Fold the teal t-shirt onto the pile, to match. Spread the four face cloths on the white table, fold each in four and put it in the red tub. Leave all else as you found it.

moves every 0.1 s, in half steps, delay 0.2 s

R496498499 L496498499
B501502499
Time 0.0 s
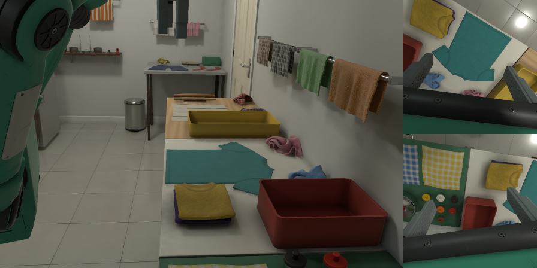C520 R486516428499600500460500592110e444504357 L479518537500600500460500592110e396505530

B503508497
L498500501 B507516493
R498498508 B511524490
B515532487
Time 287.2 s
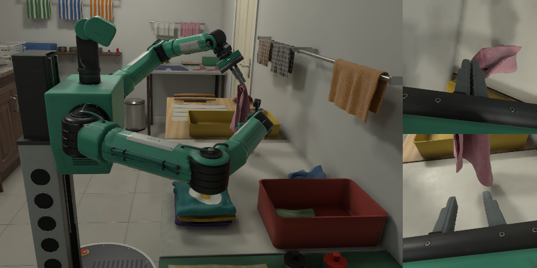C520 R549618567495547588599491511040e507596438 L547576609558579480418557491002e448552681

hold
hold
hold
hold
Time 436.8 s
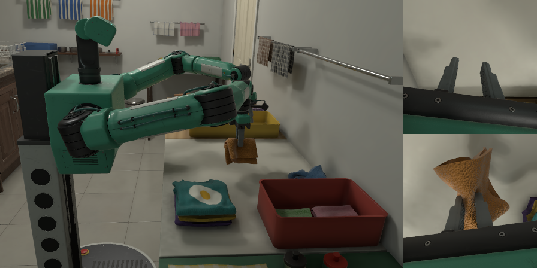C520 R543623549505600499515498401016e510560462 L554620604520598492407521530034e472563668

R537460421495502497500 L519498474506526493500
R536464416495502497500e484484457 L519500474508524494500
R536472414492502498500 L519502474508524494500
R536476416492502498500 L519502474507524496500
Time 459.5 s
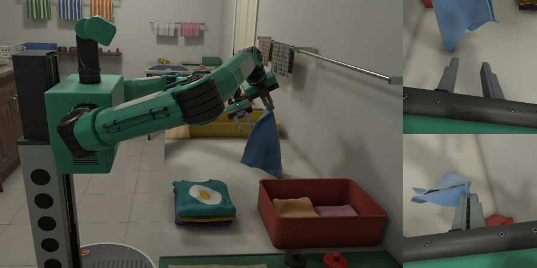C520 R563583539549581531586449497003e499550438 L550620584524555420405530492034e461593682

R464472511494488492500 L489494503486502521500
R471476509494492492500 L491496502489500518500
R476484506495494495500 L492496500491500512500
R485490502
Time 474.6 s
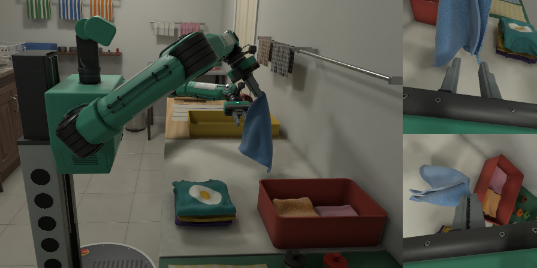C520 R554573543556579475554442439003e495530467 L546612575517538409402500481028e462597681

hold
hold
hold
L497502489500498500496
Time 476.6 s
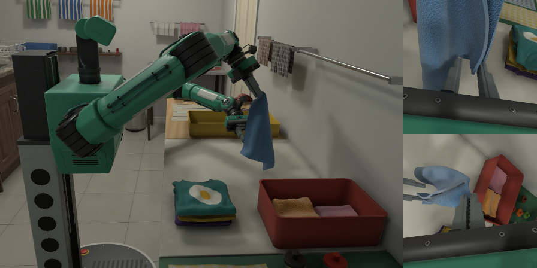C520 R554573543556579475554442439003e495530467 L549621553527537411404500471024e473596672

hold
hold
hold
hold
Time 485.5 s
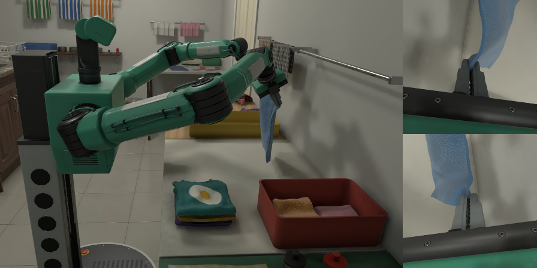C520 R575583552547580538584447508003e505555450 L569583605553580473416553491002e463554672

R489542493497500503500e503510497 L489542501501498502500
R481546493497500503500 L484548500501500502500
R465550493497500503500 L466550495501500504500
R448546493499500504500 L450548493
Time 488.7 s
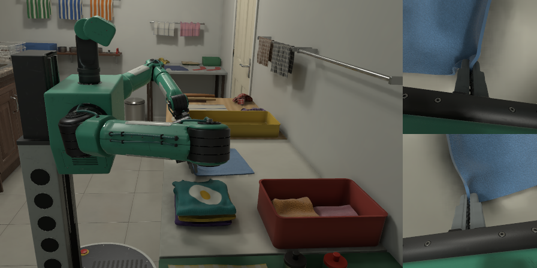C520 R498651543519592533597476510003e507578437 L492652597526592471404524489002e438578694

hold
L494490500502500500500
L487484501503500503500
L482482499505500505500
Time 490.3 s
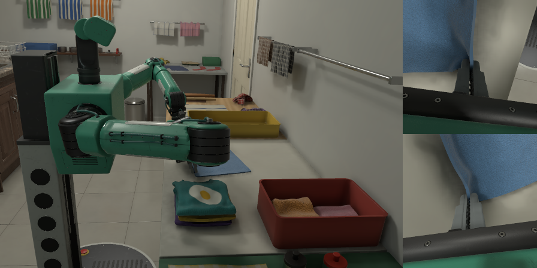C520 R498651543519592533597476510015e507578437 L483650597515596476401512489017e438576693

hold
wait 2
R486498490501498502512 L485502500499496504512e498494500
R473496483500494506500 L473504501500494508500e496496501
R470494480499490512500 L469502500499490512500
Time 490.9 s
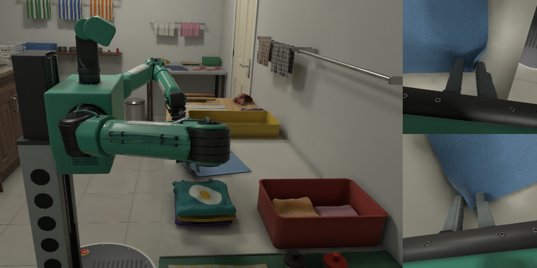C520 R498652543519593533597476511020e506578437 L483650597514596476401512489019e438576693

R477490484498488516500 L473498499497488514500
R491480494496486517500 L486488498497486512500
R503474503494484517500 L499478496496484507500
R513470507494486515500 L509472496497486503500
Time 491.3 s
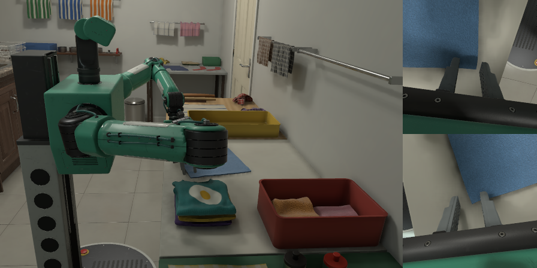C520 R493650540508594533597486518032e504577433 L477650597508596475402503481031e436576694

R515474508497490512500 L511474497498490501500
R509484506499494506500 L507482498
hold
R498498500
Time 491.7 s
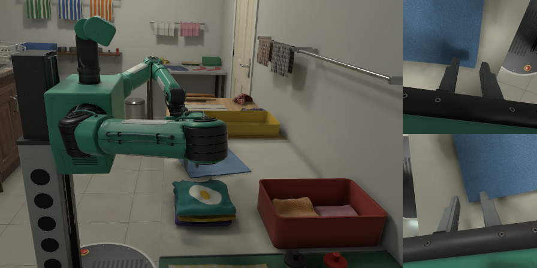C520 R496645541496595530596496527032e505575434 L479645597508596473404500473031e436574694

hold
R500500500 L499500498
R507510506498498501500e507500514 L506510493500498500500
R514520510495496503500 L513522489500494502500
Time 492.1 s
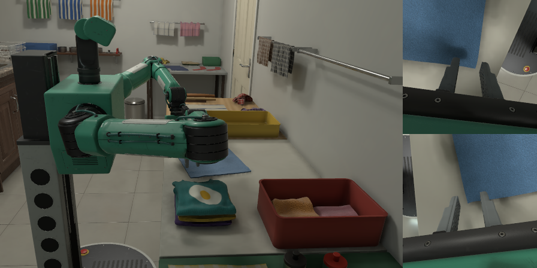C520 R496645542495595530596496528032e505575435 L479645597508596473404500473031e436574694

R512528509495496503500 L511528490
R505530503497496503500 L506528493500496500500
R500530500 L499530498
R498528500 L498528500e512506493
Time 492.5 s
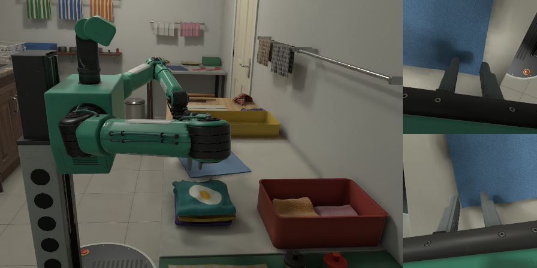C520 R498650543492596526595500530032e507577439 L482651595508596474405499469031e441576692

R498518500 L498518500
hold
R499500498
hold
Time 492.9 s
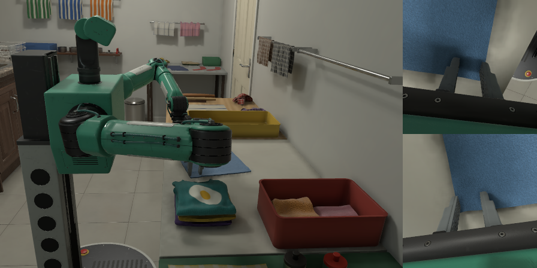C520 R498654543492596526595500531032e508579439 L482655595508596474405500469031e442577692

hold
R498500500 L499500498
R498504500 L499502498
R498504501 L499504498
R498504501 L499504498
R498504501
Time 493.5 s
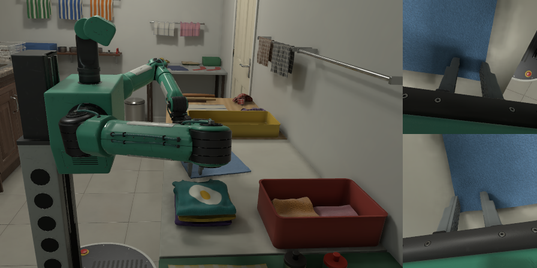C520 R498655543492596526595500531032e508580439 L482655595508596474405500469031e442577692

R498504500
hold
hold
R498504500500500500493 L499502498500500500493
hold
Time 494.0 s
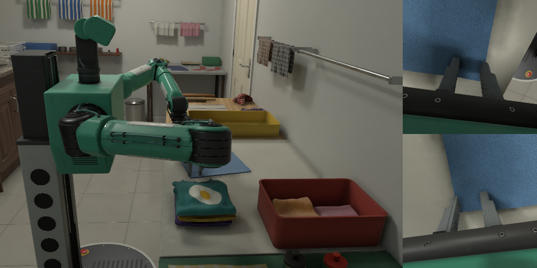C520 R498655544492596526595500531032e508580440 L482655595508596474405500469031e442577692

R498504500500500500493 L499504498500500500493
hold
R498504500500500500493 L499502498500500502493
hold
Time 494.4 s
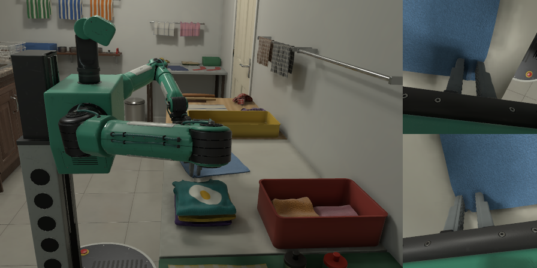C520 R498655544492596526595499531018e508580440 L482655595509596474405500469018e442577692

R498504500500500502496 L499504498500500500496
hold
R497504497500500500497 L498502500500500500497
hold
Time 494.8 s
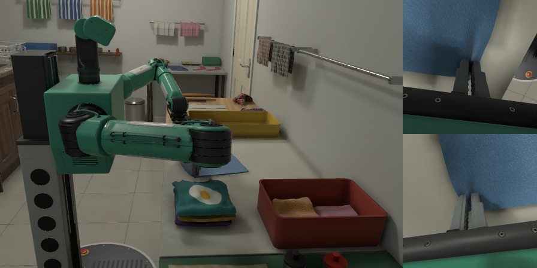C520 R498655544492596526595500531006e508580440 L482655595509596474405500469005e442577692

L497504497
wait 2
R498504500500500502504 L498502500501500502504
hold
L499504498
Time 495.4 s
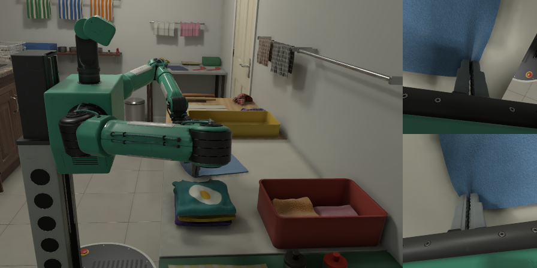C520 R498655544492596526595499531004e508580440 L482655595509596474405500469004e443577691

hold
hold
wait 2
R500492500500500502500 L500490500498500501500
R504478501499500506500 L504476501497500505500
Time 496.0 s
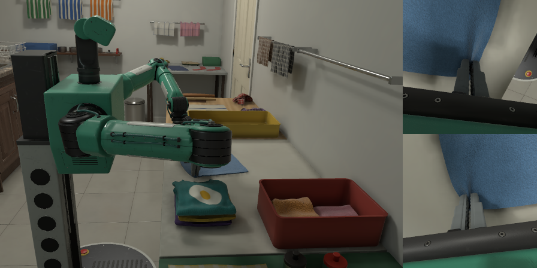C520 R498655544492596526595500531004e508580440 L482655595508596474405500469004e443577691

R512462503499500510500 L510462502494500509500
R516450504498500514500 L516452504493500511500
R521448505500498516500 L521450507491498512500
R527450509500498516500 L527450509490498514500
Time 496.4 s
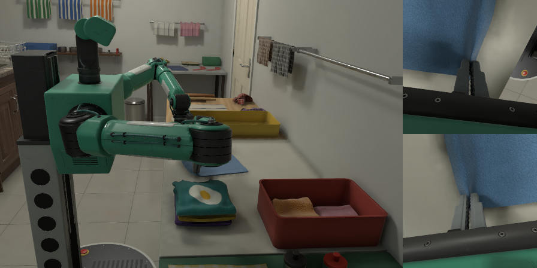C520 R500650544486596526595505531004e508578440 L484650595504596471405494469004e440575692

R536454511497500518500 L534454511492500516500
R544458515496500517500 L542460513493500519500
R549464517493500519500 L550464515495500519500e529484485
R553470518493500519500 L554468516495500519500e536486480
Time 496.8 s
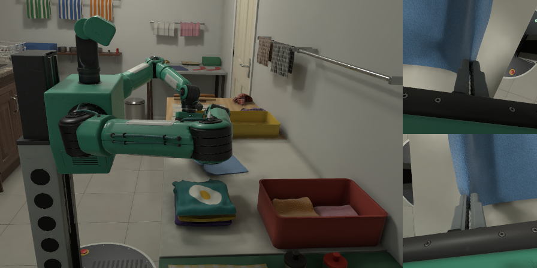C520 R507639547474593524593518531004e509578443 L490640598494593465407482469003e441574692

R555478518493500519500 L554476516496500517500e538494481
R555486518494500517500 L553488518493500519500e540502479
R553502518493500519500 L553502518493500519500
R553514518493500519500 L553514518495500519500
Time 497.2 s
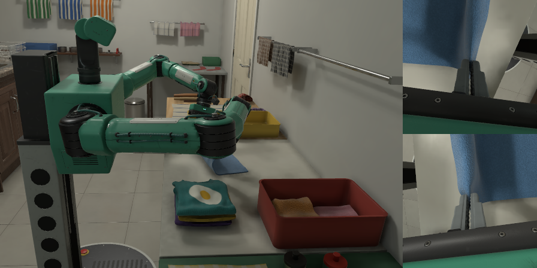C520 R519634551461590519590533530004e512578454 L502634602481590461410468470003e448572688

R554526516493500521500 L554524516495500519500
R552532515493500519500 L552530515493500521500
R548538514494500517500 L548534514493500519500
R542538515494500517500 L542536513496500517500
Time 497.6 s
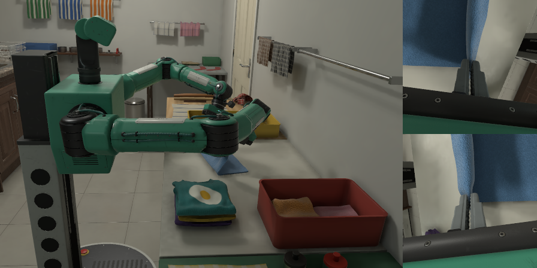C520 R531638555447584515583547528004e515585468 L514638606468584456416453472003e458576683

R536540511496500516500 L534538511497500514500
R531540508497500512500 L529540507497500512500e538524471
R521534505496500507500 L521534505498500510500e534520473
R514526503497500505500 L516524504498500508500e526516478
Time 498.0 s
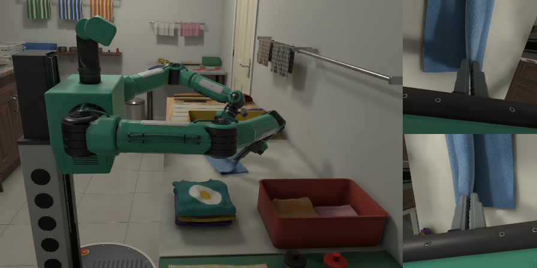C520 R540646558437577512577558526004e515593482 L523646609458577453423442474003e467581677

R504514501 L506512501
hold
hold
hold
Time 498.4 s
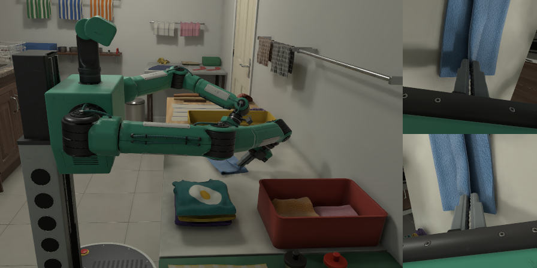C520 R543651559435575510575561525004e515596487 L526651610454575452425438475003e469583675

R500496498502500500520 L499496498500500498520
R500494498502500499500 L500494498501498496500
R498494500 L498492500
hold
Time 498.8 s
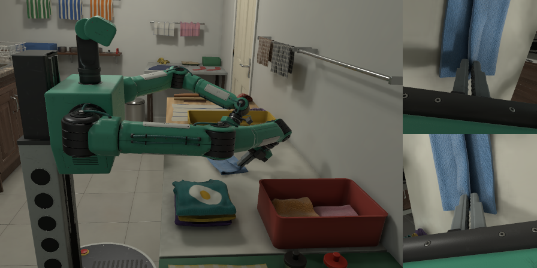C520 R543651559435575511575561526022e515595486 L526651610455575452425439475023e469583675

hold
hold
hold
L499498498
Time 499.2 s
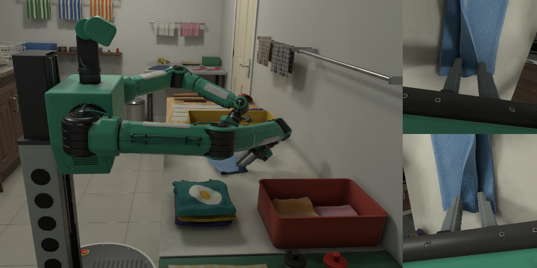C520 R543650559436576511575560526024e515595486 L526650610456576452424440474023e469582675

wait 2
R500498498501500494500 L500500498503502495500
R502500499503500488500 L502500499505502489500
R504500499505500481500e503480482 L506500500507500481500
R506500500506500475500 L508502502510500478500
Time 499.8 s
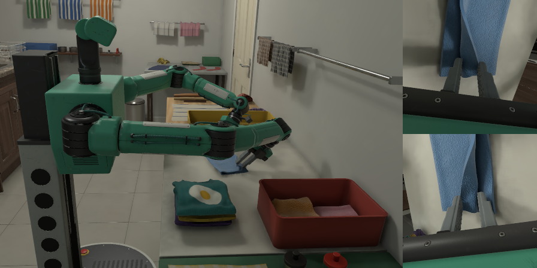C520 R544650560439578512578557526024e515594485 L527650610459578454422443474023e468582675

R510500502507500473500 L510502502511502474500
R512504501507498471500 L512502501511502472500
R514504503510498469500 L514504503511500472500
R514502503510500469500 L514504503512500470500
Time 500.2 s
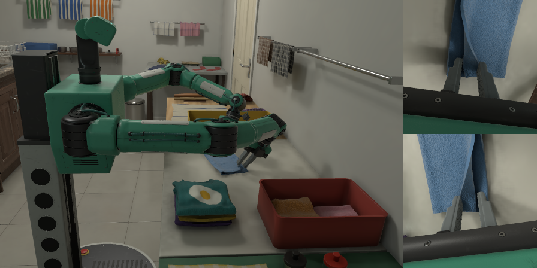C520 R546651560455588515587540529024e515589478 L529651611474588460413461471023e465579678

R514502503508500469500 L514502503512500470500
R517502504508500469500 L519500505512500470500
R532498510510500469500 L533498508512500470500
R545494511509500471500 L545494511511500472500e503486495
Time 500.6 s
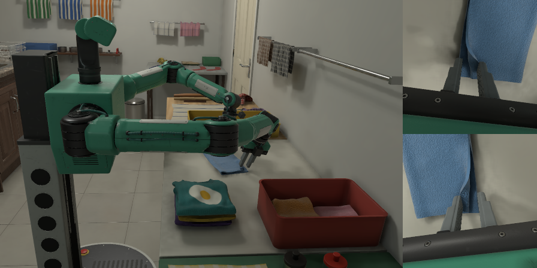C520 R550652561475595521593517532024e515586471 L533652612493595468407483469023e461577680

R533480506507500479500 L532480512507500479500
R515464500505500487500 L512464511505500489500
R498448491 L492448506
R489440485499500498500 L482438499
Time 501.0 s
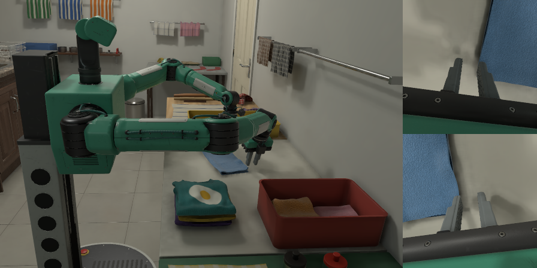C520 R557649563490596526595501532024e515583469 L539649615508596474405499468023e460574681

R478444480 L474444497502500500500
R472454480 L468454496
R471466482498500500500 L466466495502500500500
R475476485 L472476495
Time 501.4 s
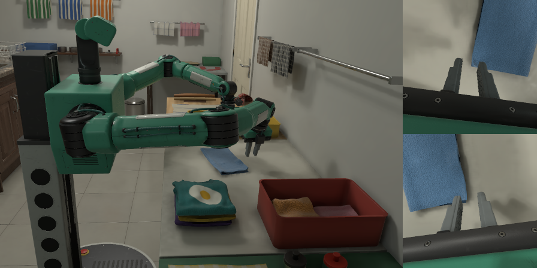C520 R553638560492596525595500532024e514576464 L535638615508596475405500468023e455570683

R484488492 L484488496
hold
L499498498
hold
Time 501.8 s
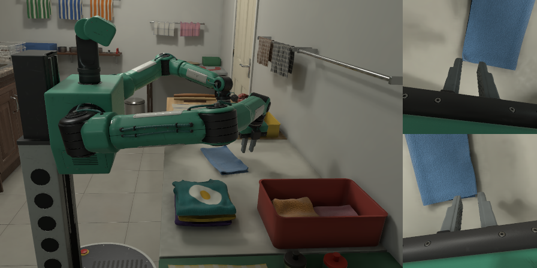C520 R550635558492597524595500532024e513574462 L531635615508597475405500468023e453569684

R496498499500502500522 L496498499500500500526
R490498498500506500500 L499498498502496500500
R484498498502512500500e498490493 L499498498501494502500e511490490
R477498500502520499500e496484491 L499496496503490505500
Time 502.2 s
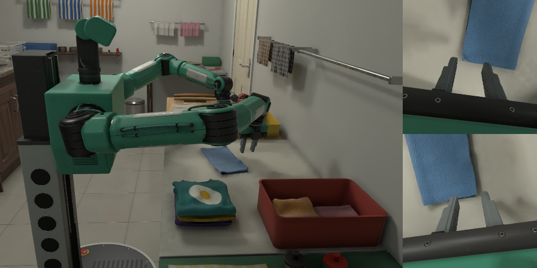C520 R549635558492597524595500530046e513574461 L531635615508597476406499467049e453569684

R472496503502528499500e495488486 L500496494503486505500
R467498506502532499500e495490486 L498498493502484507500
R466498506502534499500e494482490 L498500493504482507500
R465498508502534499500 L500498494504482507500
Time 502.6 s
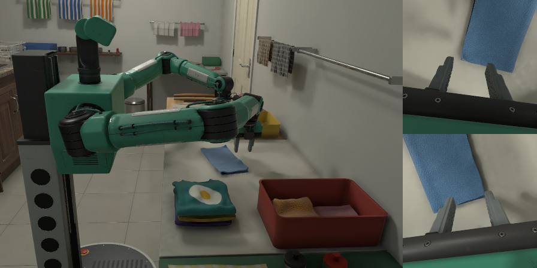C520 R544635559498596527599499512046e512570458 L531635614506597478409496458049e455566683

R466498510502534499500 L500498494504482507500
R466500512502534499500 L497500495504482509500
R466500512502534499500 L497500495502482509500
R468498512502534499500 L498500493502482507500
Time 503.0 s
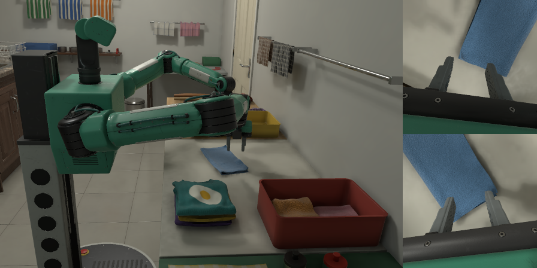C520 R537635562507596528599497486046e511565458 L531635613503598482416492446049e457564680

R470498513502534499500 L498500493504482507500
R472500513502536499500 L500500494504482507500
R471502515502536499500 L500500494504482507500
R471500517502534499500 L498500493502482507500
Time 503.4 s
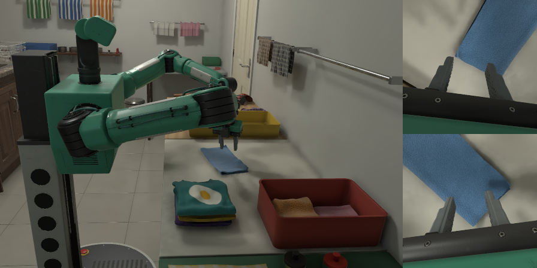C520 R531635565515595527592496461046e510560461 L531635612499599484425489435049e460563678

R473498518502534499500e496474532 L498500493502482507500
R475500518502534499500 L500500494504482507500
R477500519502534499500 L500500494504482509500
R477502519502534499500 L498500493504482509500
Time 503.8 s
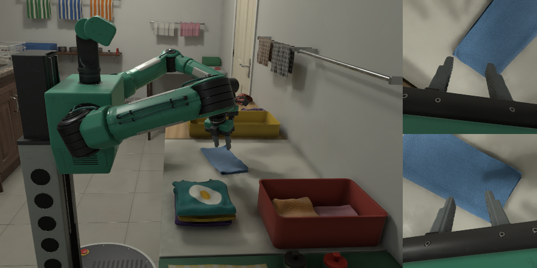C520 R526635569523594523579495439046e509554468 L531636611496599486435487425049e462562676

R479500519502534499500 L498500493504482507500
R479500519502536499500 L497500495502482507500
R480500522502536499500 L498500493502482507500
R482502522502534499500 L498502493504482507500
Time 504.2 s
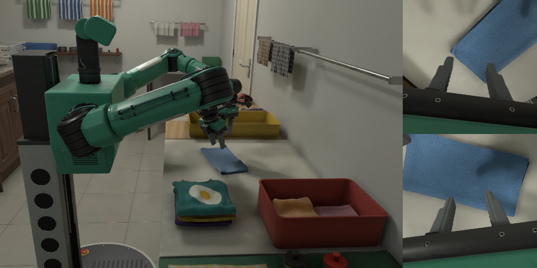C520 R522636573530594518561496421046e508551477 L531636610492599488446485417049e464561674

R484502523503534497500 L500502494504482507500
R484502521503528497500e492492548 L500502494504480507500e512492485
R484500523502522499500e492494541 L498502493505476505500
R485502525502514500500 L498504493505472503500
